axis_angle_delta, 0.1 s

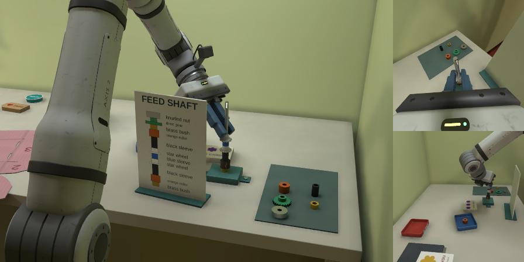R 514 12 112, -20 -74 -64, -96 26 0, 13. Camera -267 -440 483, 77 51 -38, 56 -83 0

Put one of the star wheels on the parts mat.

position: 0.0 0.0 1.6; gripper: 0.8
